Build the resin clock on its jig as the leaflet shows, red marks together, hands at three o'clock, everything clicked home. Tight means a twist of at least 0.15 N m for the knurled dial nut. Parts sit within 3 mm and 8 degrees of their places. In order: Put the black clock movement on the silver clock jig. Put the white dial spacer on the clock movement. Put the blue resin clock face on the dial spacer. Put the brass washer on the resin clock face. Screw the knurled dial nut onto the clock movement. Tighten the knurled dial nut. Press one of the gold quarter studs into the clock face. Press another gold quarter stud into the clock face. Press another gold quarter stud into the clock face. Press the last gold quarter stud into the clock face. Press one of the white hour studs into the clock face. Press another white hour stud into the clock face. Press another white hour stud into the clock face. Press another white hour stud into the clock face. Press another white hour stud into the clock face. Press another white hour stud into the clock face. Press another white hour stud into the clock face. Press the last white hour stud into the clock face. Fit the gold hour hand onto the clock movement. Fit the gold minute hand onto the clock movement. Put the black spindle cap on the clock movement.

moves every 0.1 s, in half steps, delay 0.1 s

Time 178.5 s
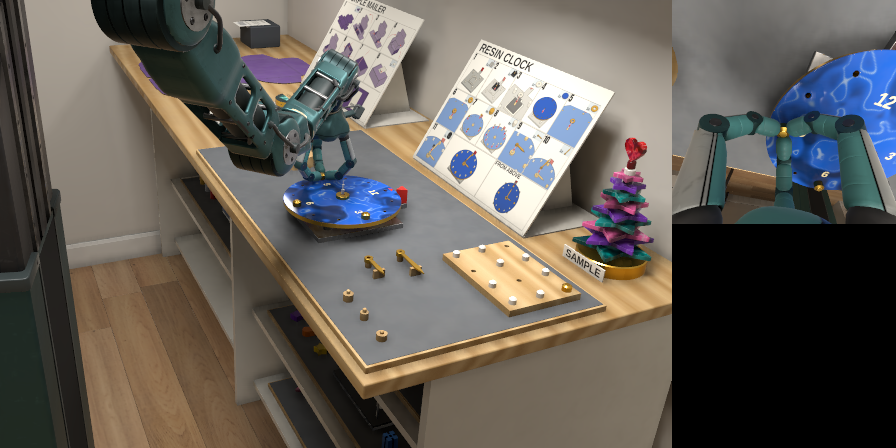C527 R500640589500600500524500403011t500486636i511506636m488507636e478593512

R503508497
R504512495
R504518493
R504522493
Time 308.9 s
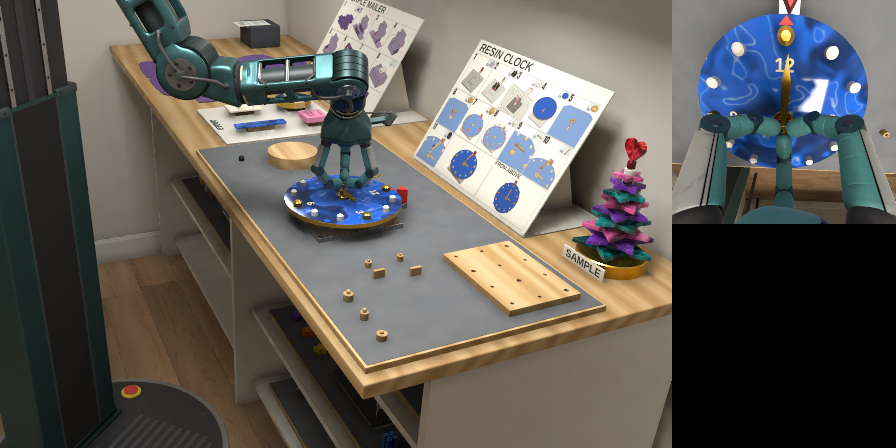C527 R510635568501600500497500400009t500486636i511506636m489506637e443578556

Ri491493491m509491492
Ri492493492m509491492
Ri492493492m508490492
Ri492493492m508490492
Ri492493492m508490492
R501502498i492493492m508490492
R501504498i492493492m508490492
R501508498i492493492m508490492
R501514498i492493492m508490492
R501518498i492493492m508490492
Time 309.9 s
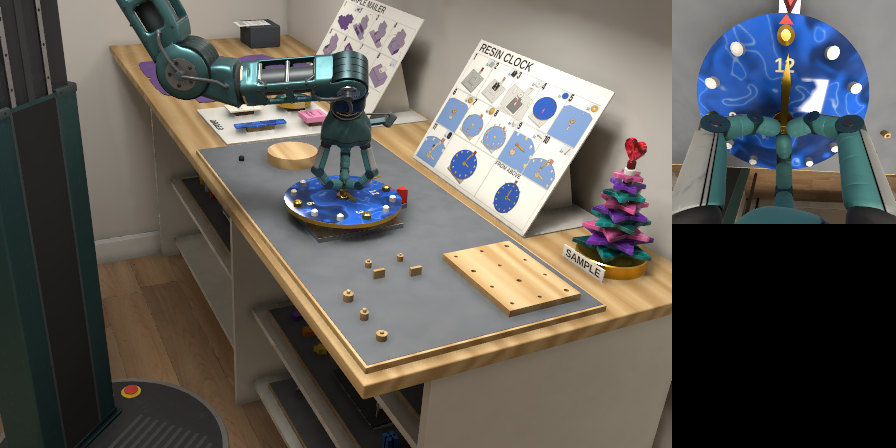C527 R510636568501600500497500400009t500486636i511506636m489506637e444578556

R500522500499500502500t500510494i490492491m510489492
R501526498t500510494i489491490m511489491
Rt500512493i486492489m516491488
hold
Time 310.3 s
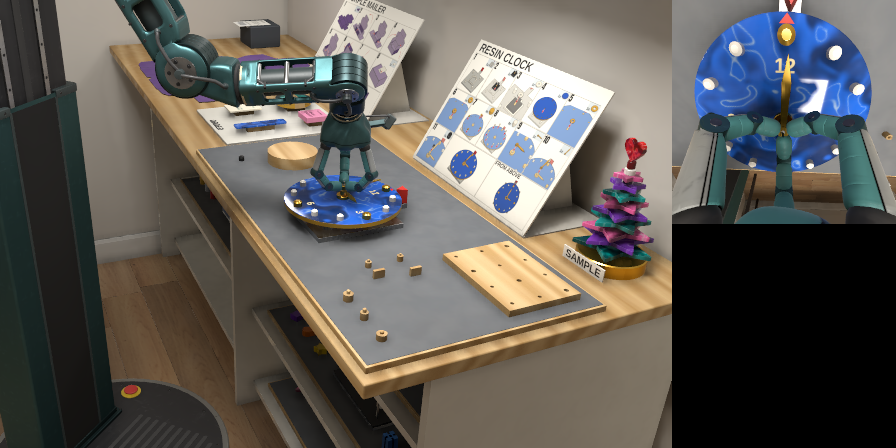C527 R510636568501600500497500400010t500486635i511506635m489506636e444578556

R501514498
R501506498
R501500498
R501494498
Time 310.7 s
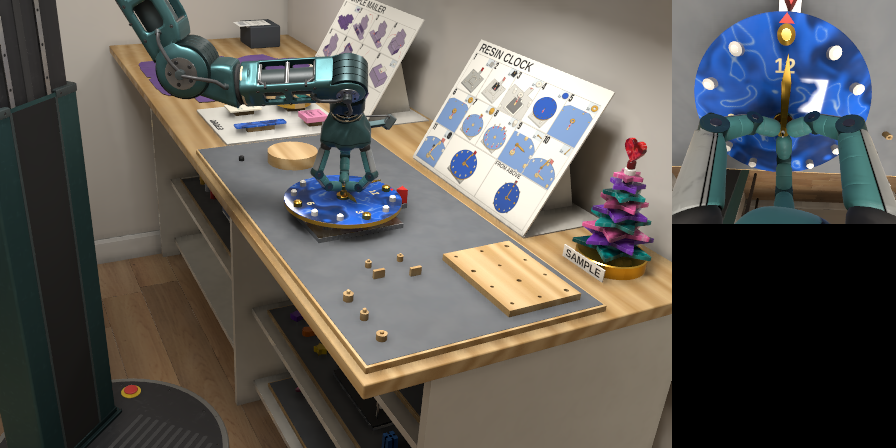C527 R510636568500600500497500400009t500486636i511506635m489506636e444578556

R501494498
hold
hold
R501498498t500506496i493496495m509495494
R501502498t500500499i499500500m501500500
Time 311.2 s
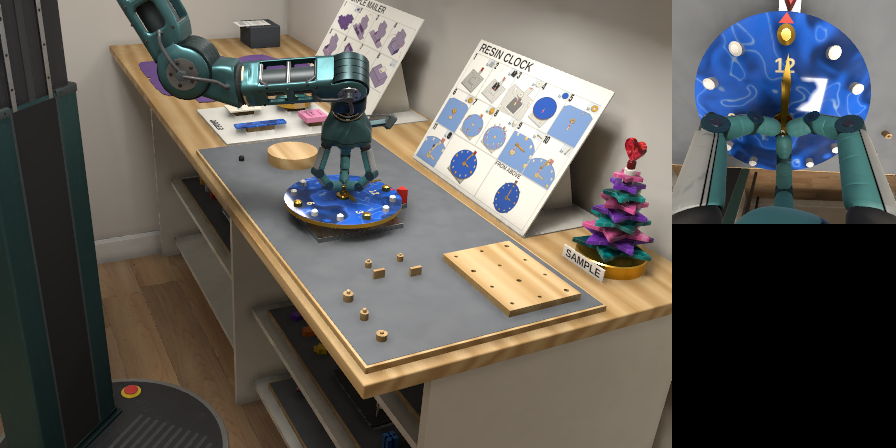C527 R510636568500600500497500400009t500486637i511506636m489506637e444578556

Rt500499500i501500500m499500500
R501498498t500498500i502501500m498501500
R500484500t500498500i503502500m498501500
R499466504500498500500t500497500i503502500m497502500
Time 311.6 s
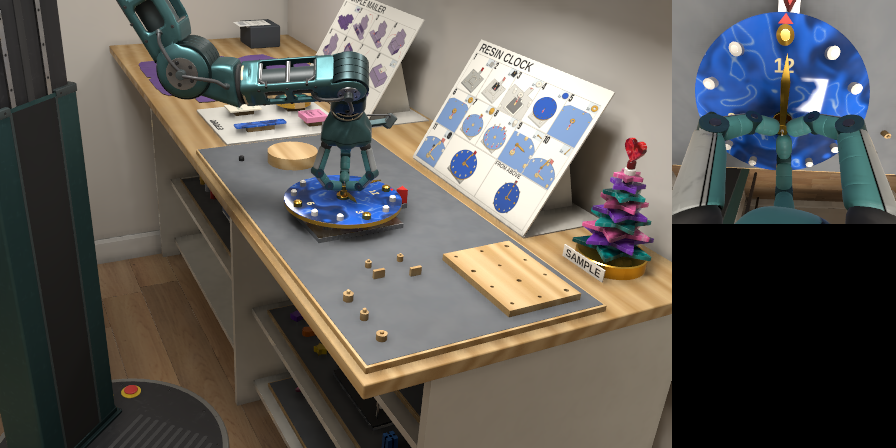C527 R510635568500600500497500400011t500485637i511506636m488507638e444578556

R491460526500492500500t500498500
R483466553500484500500i502501500m498501499
R471480580500478500500
R464492595502474501500
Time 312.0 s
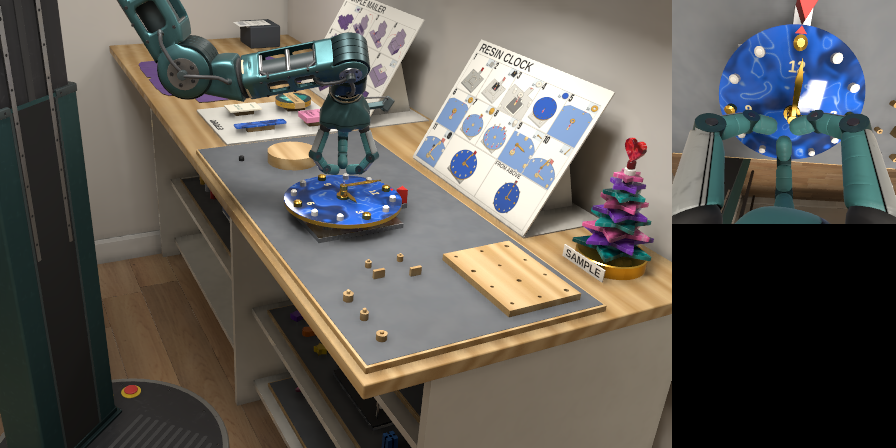C527 R508628575501600500505500400018t500482637i514508636m485509637e442579560

R458498600502472501500
R452500597500472500500
R444502594500472500500
R441500588502472501500
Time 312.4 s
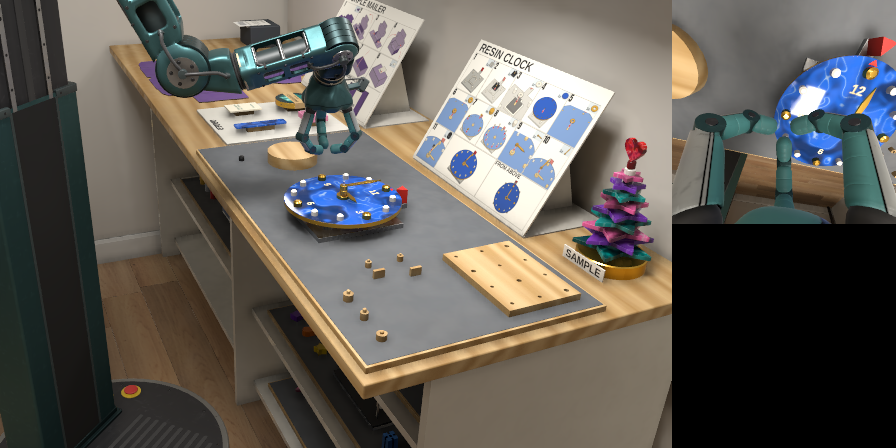C527 R498627596501600499526499403018t500482637i515509636m485509637e438581568

R433500585502472501500
R430500582502472501500
R425502576502472501500
R421502572502470501500
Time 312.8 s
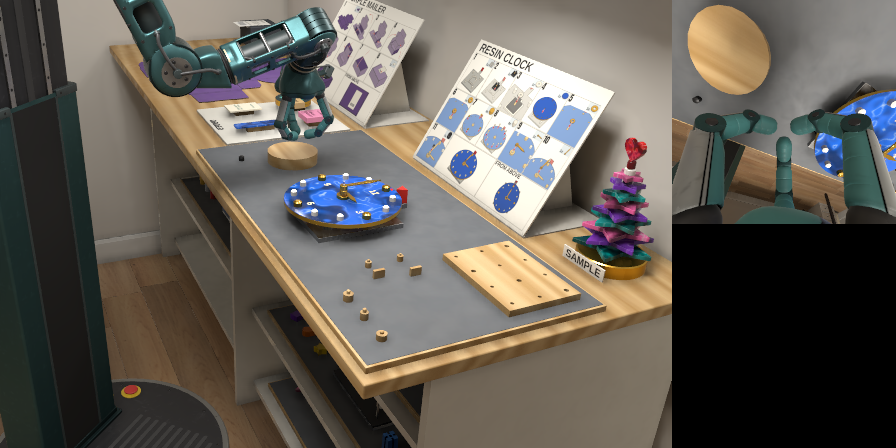C527 R484627614500600500545500411018t500482637i515509636m485509637e431582573

R416506568500470500500
R414512561500470500500
R413526553502470501500
R418540544502470501500
